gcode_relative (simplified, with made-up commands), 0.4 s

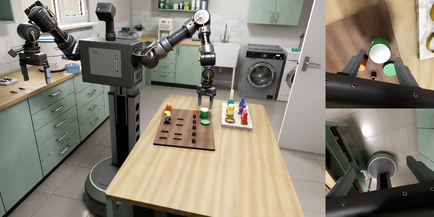R 585 -93 324, 0 0 -100, 0 -100 0, 110. L 43 620 94, 0 0 -100, 41 91 0, 66. Base. Camera 1441 753 665, -88 -25 -40, -29 96 3

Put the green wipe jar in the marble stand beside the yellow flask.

T2 G91 G1 X0.4 Y0.9 Z-27.5
